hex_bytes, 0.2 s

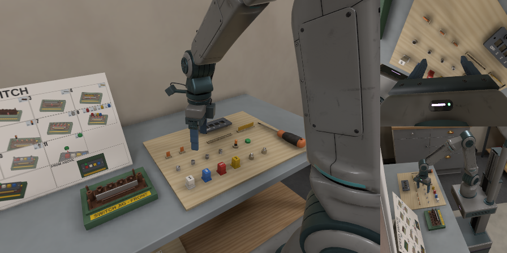R 15 340 527, -1 100 0, 31 1 95, 86. Camera 1270, -2 49 87, 100 4 0

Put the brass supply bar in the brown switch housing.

6C79F47FF7EF8029BF37D
